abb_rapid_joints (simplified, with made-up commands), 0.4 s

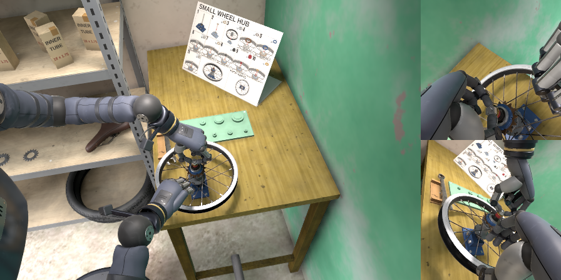R joints 28 11 -68 104 14 -48 20, 404 165 115, 18 29 -94, 50 80 34, 40, tips 15 20 124, 21 75 125, 4 74 126, -12 75 122, -27 77 109. L joints 4 42 -12 117 41 -67 11, 477 263 128, 0 -6 -100, -95 30 -2, 4, tips 17 -32 106, 19 -60 108, 7 -43 66, -10 -40 59, -21 -40 54. Torso joints 777. Base. Camera 475 -289 897, 6 63 -77, 98 -17 -6
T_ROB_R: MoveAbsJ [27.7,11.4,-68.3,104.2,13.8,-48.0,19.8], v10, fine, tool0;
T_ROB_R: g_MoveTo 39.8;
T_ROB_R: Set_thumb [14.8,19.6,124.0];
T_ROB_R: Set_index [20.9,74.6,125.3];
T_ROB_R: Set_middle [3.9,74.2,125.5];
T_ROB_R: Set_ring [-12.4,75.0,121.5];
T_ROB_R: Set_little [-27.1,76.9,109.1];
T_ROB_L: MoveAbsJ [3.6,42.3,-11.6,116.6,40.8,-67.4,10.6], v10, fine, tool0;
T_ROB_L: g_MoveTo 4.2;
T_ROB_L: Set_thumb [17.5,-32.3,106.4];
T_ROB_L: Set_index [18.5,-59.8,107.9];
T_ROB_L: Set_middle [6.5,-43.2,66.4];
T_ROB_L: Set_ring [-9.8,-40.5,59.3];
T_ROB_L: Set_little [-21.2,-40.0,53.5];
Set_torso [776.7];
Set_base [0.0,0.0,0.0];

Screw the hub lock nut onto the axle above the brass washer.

T_ROB_R: MoveAbsJ [27.8,11.4,-68.2,104.3,13.9,-48.2,19.8], v10, fine, tool0;
T_ROB_R: g_MoveTo 40.3;
T_ROB_R: Set_thumb [14.9,18.7,124.3];
T_ROB_R: Set_index [20.9,74.8,125.2];
T_ROB_R: Set_middle [4.0,74.0,125.2];
T_ROB_R: Set_ring [-12.3,74.4,121.5];
T_ROB_R: Set_little [-27.1,77.1,109.0];
T_ROB_L: MoveAbsJ [19.4,47.6,-21.3,98.0,80.4,-74.0,-46.0], v200, fine, tool0;
T_ROB_L: g_MoveTo 0.0;
T_ROB_L: Set_thumb [18.8,-44.8,99.1];
T_ROB_L: Set_index [21.2,-45.6,99.4];
T_ROB_L: Set_middle [6.5,-43.7,63.5];
T_ROB_L: Set_ring [-9.8,-41.8,56.7];
T_ROB_L: Set_little [-21.3,-41.2,51.2];
Set_base [-0.1,0.0,0.0];
